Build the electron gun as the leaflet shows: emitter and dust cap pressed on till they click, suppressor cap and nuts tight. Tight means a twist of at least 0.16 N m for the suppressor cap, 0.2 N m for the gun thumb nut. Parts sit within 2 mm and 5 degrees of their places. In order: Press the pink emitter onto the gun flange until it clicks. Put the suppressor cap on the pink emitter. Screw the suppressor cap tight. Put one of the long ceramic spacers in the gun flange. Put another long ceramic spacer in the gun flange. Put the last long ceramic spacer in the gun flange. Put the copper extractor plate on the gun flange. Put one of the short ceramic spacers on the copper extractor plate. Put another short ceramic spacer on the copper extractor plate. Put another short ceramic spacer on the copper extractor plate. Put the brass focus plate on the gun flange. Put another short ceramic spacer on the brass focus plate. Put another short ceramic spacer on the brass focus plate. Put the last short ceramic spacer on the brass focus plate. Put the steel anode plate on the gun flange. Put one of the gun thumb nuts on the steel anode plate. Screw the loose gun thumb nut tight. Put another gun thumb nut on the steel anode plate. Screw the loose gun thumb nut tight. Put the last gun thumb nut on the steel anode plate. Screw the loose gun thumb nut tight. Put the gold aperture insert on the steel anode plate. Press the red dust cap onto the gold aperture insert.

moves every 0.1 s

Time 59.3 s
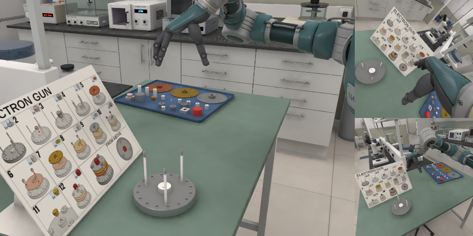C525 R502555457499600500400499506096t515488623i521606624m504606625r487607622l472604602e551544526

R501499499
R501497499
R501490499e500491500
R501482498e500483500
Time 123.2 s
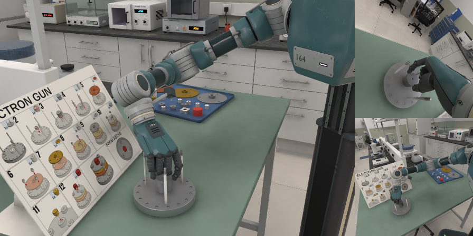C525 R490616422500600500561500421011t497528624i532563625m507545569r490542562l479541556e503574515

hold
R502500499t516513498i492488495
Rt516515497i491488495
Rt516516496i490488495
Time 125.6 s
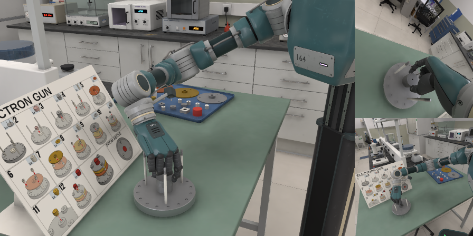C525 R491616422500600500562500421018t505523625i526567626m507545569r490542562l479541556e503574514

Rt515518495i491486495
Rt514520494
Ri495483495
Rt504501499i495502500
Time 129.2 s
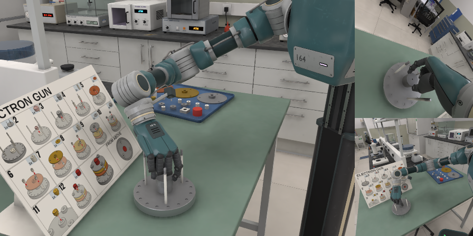C525 R490616422500600500561500421012t499527625i531563625m507545569r490542562l479541556e503574514

Rt516514497i491488495
Rt517515497i491488495
Rt517516496i491487495
Rt517518495i492485495
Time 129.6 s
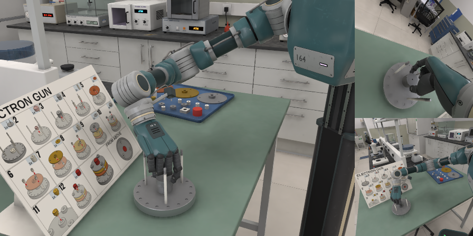C525 R491616422500600500562500421019t507523625i523569626m507545569r490542562l479541556e503574514

Rt515519494i493484495
Rt513520494i496483495
Rt506500499i496502500
Rt504497500i498504500
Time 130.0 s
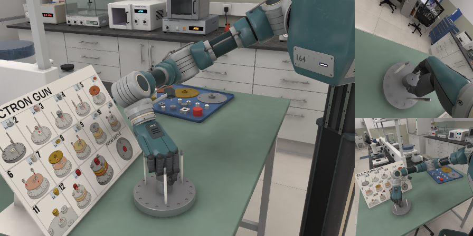C525 R490616422500600500562499421023t516521624i515572625m507545569r490542562l479541556e503574514

Rt502496500i499505500
R502500500t497497500i503504500
Rt488499500i510501500
Rt481504500i517496500
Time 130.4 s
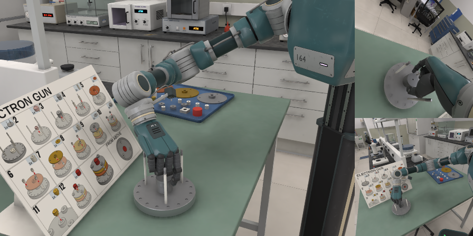C525 R491616422500600500561500421028t510518625i521576626m507545569r490542562l479541556e503574515

Rt480508500i518492500
Rt489510500i511490500
Rt501514499i501487498
Rt511518499i492483496
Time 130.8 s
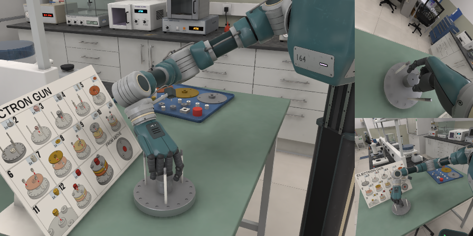C525 R491616422500600500561500421012t496527625i534563625m507545569r490542562l479541556e503574515

Rt513519498i490483495
Rt516513499i492487496
Ri492488496
Rt517513498i491488495
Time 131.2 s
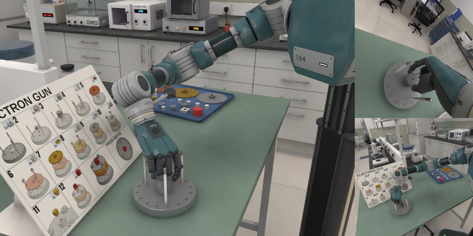C525 R491616422500600500561500421014t500526625i531564625m507545569r490542562l479541556e503574515

Rt517515497i491488495
Rt516516496i491487495
Rt516518495i492486495
Rt514519494i492485495
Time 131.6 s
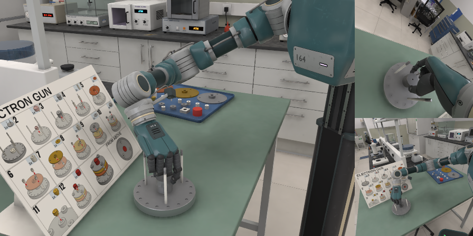C525 R491616422500600500562500421020t510522625i522569626m507545569r490542562l479541556e503574515

Rt512520494i494483495
Rt510521494i497483495
Rt502499499i497503500
Rt501496499i499506500
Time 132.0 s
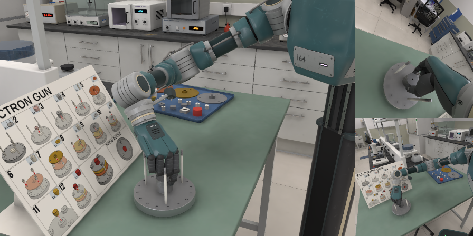C525 R491616422500600499562499421023t518520624i514572625m507545569r490542562l479541556e503575515

Rt498496500i501506500
Rt491498500i507503500
Rt483502500i515498500
Rt480507500i519493500
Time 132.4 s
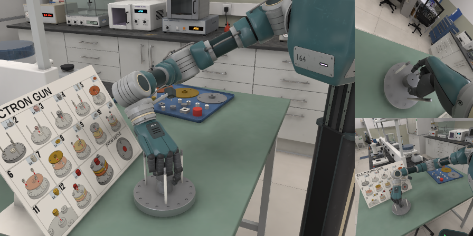C525 R491616422500600500561500421027t506518624i525575626m507545569r490542562l479541556e503574515

Rt485510500i515491500
Rt496512500i504489499
Rt508517499i495485497
Rt513519498i490482495
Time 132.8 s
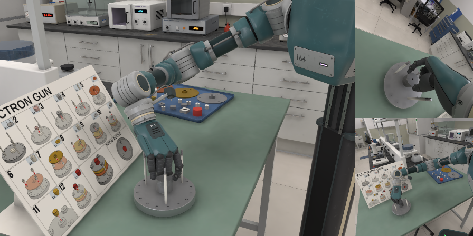C525 R490616422500600500561500421011t497528625i533563625m507545569r490542562l479541556e503574515

Rt516513499i492487496
Rt516513499
Rt516513498i492488496
Rt516515497i491488495
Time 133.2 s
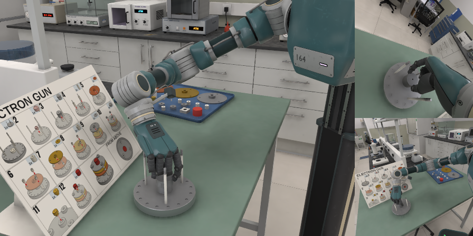C525 R491616422500600500561500421015t502525625i530564625m507545569r490542562l479541556e503574515

Rt516516496i490488495
Rt516518495i491487495
Rt515519494i492486495
Rt513520494i494484495
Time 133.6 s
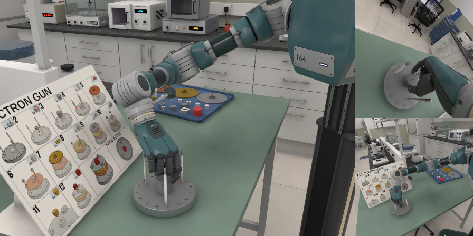C525 R491616422500600500562499421021t513521625i520569625m507545569r490542562l479541556e503574514

Rt510521494
Rt502500499i496503500
Rt500497499i498505500
Rt498496500i498506500
